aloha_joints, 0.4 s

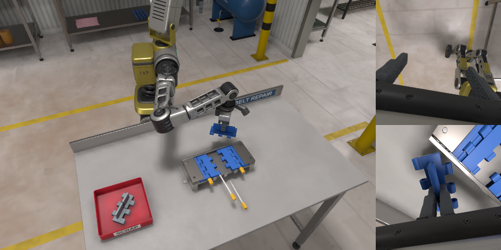R joints 88 101 -74 118 -83 102 -141, 284 -450 133, 0 0 -100, -36 -93 0, 8. L joints 15 135 2 96 137 -102 6, 294 416 345, 0 0 -100, 0 -100 0, 110. Torso joints 377. Base. Camera 23 -1255 985, 8 70 -71, 99 -12 0
[0.259, 2.364, 0.034, 1.679, 2.389, -1.775, 0.102, 1.00, 1.542, 1.767, -1.292, 2.068, -1.447, 1.788, -2.454, 0.07, 0.377, 0.000, 0.000, 0.000]

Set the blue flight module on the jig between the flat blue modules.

[0.260, 2.364, 0.033, 1.679, 2.389, -1.775, 0.102, 1.00, 1.516, 1.846, -1.284, 1.973, -1.467, 1.780, -2.328, 0.05, 0.377, 0.000, 0.000, 0.000]
